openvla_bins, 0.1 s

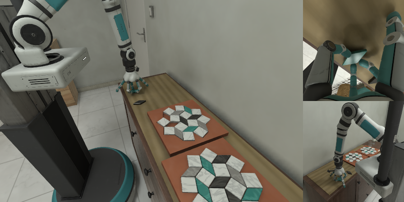R -121 -66 980, 6 82 57, 28 53 -80, 29, tips 0 -23 132, 105 -34 136, 13 18 132, -13 18 132, -107 -35 134. Base. Camera 1315, -6 -82 -57

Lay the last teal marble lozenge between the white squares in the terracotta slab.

130 125 122 128 128 128 42 128 128 128 128 128 128 128 127 128 128 128 128 128 128 128 128 128 128
